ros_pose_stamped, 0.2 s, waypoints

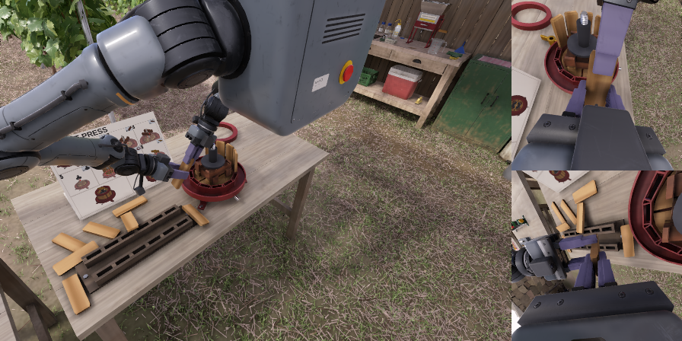R 334 60 1020, 5 59 -81, -7 -81 -59, 12. L 338 94 983, -7 -81 -59, -100 9 0, 39. Base. Camera -317 477 1610, 49 -60 -63, -73 -68 8
right_pose: {position: {x: 0.3336, y: 0.0596, z: 1.0196}, orientation: {x: -0.950, y: 0.042, z: -0.010, w: 0.308}}
right_gripper: {position: 0.0118}
left_pose: {position: {x: 0.3383, y: 0.0935, z: 0.9830}, orientation: {x: 0.601, y: -0.657, z: 0.308, w: 0.334}}
left_gripper: {position: 0.0388}
base: {forward: 0.0000, left: 0.0000, turn_left: 0.000}

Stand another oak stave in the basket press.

right_pose: {position: {x: 0.3336, y: 0.0596, z: 1.0198}, orientation: {x: -0.950, y: 0.042, z: -0.010, w: 0.309}}
right_gripper: {position: 0.0000}
left_pose: {position: {x: 0.3386, y: 0.0924, z: 0.9833}, orientation: {x: 0.601, y: -0.657, z: 0.308, w: 0.335}}
left_gripper: {position: 0.0618}
